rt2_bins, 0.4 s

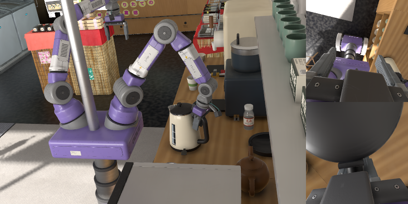R 79 -473 131, 13 27 -95, 90 -43 0, 29. L 429 -25 470, 0 0 -100, 0 -100 0, 94. Camera -1385 -672 1019, 86 24 -45, 21 -97 -12

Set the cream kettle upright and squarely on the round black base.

0 127 127 153 128 128 128 255 128 128 128 128 128 128 0
